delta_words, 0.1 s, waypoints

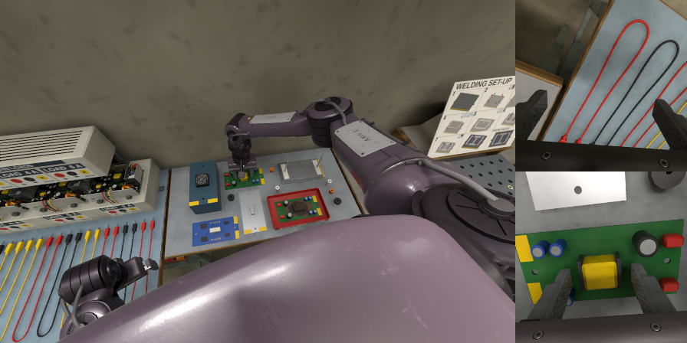R -62 716 429, 0 100 0, -99 0 -15, 61. L -354 615 23, -18 98 3, -83 -13 -55, 110. Base. Camera 747, 0 85 53, 100 0 0

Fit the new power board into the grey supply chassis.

R right 1 down 4 tipaway 0 L right 1 B499500500
